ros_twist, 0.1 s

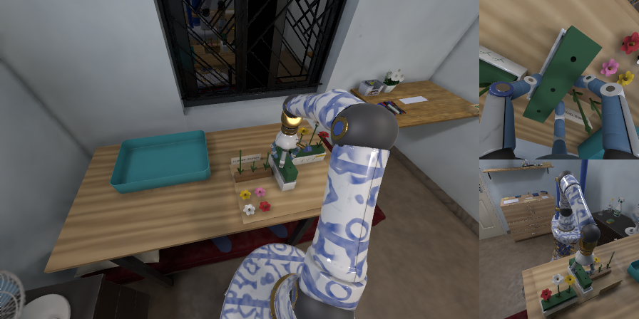R 556 21 124, -6 -1 -100, -32 95 1, 53, tips 0 -38 147, 28 17 146, -28 17 146. Base. Camera 18 158 717, 66 6 -75, 9 -100 0

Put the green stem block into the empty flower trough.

twist: {linear: {x: 0.014, y: 0.010, z: -0.017}, angular: {x: 0.00, y: 0.00, z: 0.00}}
gripper: {position: 0.038}
thumb: {thumb_x: 0.000, thumb_y: 0.000, thumb_z: 0.000}
index: {index_x: 0.000, index_y: 0.000, index_z: 0.000}
middle: {middle_x: 0.000, middle_y: 0.000, middle_z: 0.000}
cmd_vel: {linear: {x: 0.000, y: 0.000}, angular: {z: 0.00}}
